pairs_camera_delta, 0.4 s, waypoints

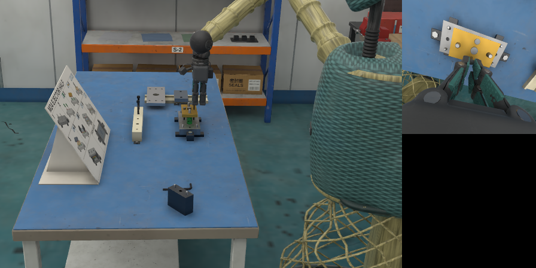R -9 -132 2216, -4 91 42, -8 -42 90, 10. Base. Camera 922, 3 -91 -42

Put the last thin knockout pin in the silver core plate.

position x=-1 y=+19 z=+8 rotation rx=-0.4 ry=-0.3 rz=-0.6 grip=-10 | base forward=+0 left=+0 turn_left=-0.1
